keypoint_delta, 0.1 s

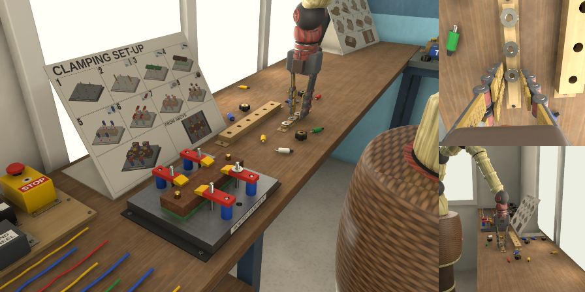R 243 428 1004, 0 100 0, -81 0 59, 26. Base. Camera 460, 0 49 87, 100 1 0

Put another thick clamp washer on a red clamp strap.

R500500500489500508510500493 B500500500
